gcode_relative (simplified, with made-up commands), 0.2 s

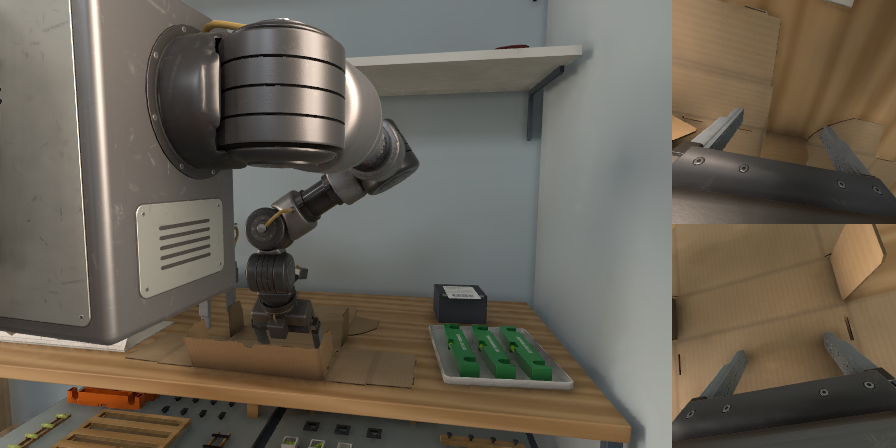R 531 -68 18, 52 3 -86, 7 -100 0, 106. L 593 142 46, 0 0 -100, 100 7 0, 108. Base. Camera -276 -411 365, 95 29 -10, 29 -96 0

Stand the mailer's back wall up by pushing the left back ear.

T1 G91 G1 X0.0 Y0.0 Z0.0 A0.0 B0.0 C0.0 S106.4
T2 G91 G1 X0.3 Y-33.8 Z4.5
